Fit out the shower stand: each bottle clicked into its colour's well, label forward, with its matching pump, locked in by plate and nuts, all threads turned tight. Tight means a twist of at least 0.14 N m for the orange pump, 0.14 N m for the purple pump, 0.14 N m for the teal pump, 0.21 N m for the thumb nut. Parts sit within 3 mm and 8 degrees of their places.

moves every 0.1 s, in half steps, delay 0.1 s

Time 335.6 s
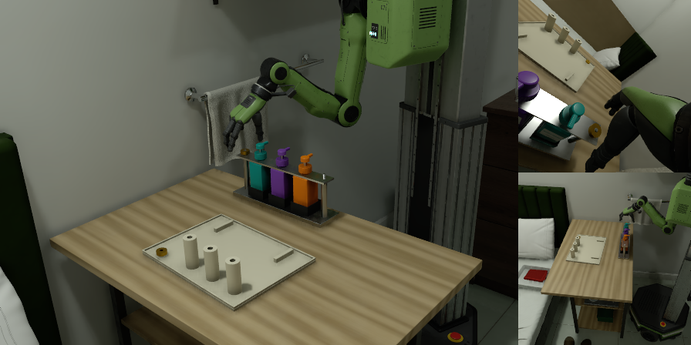C523 R487650647489598515419500441096t515489623i522604624m505599626r490540566e565641684

hold
Rt500502501i500498501m500499500
R500502500t500510502i500485502m500490500
R500504500t500511501i500484501m500488500
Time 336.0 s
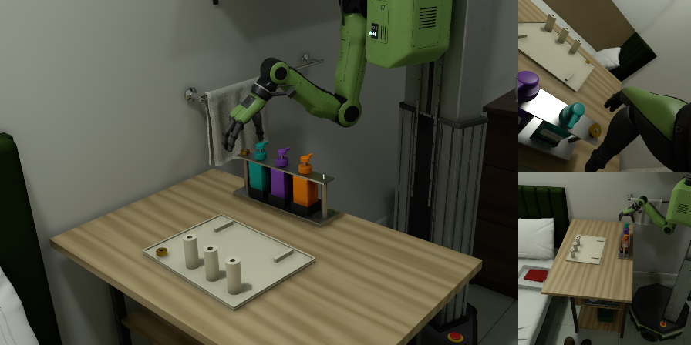C523 R487650647489598515419500441096t515489623i523604624m506605625r490540566e565641684

R500506500t500513501i500487500m500488500
R500506500i500490500m500488500
R500508500i500488500m500488500
R500508500i500488500m500488500
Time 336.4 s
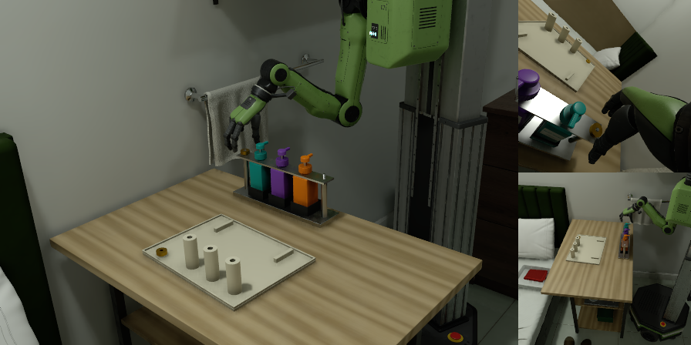C523 R487651647489598515419500441068t515504627i523585626m506588625r490540566e565641684

R500510500t500502498i500489500m500488500
R500510500t500507499i500495500m500490500
R500510500t500510500i500497500m500495500
R500508500t500511500m500497500
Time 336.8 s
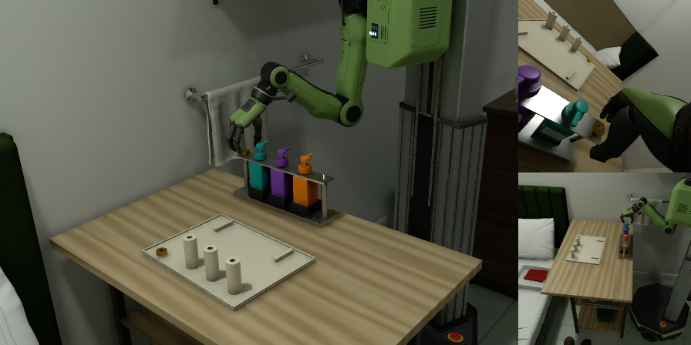C523 R487653647489598515419500441050t515508625i523573626m506574625r490540566e566641684

R502508499t500511500
R502506499t500507499i500495499m500495499r500500499
R500506500t500502500i500499500m501500500r500501500
Rt500507499i500497499m500497499r500500499
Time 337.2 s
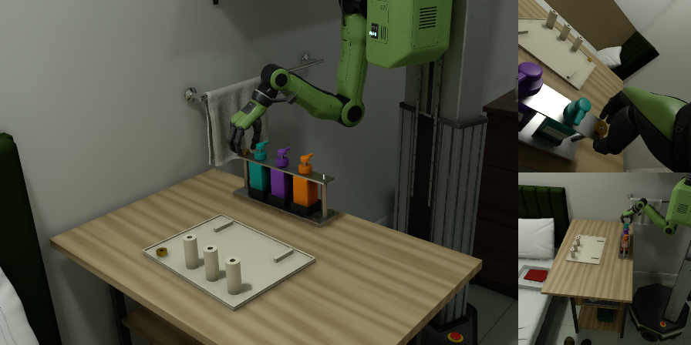C523 R487654647489598514419500441036t515520624i523570625m506571625r490540566e567641685

R500502500t500501500i500502500m500502500r500500501
hold
hold
Rt500508500i500493500m500492500
Rt500511500i500489500m500489500
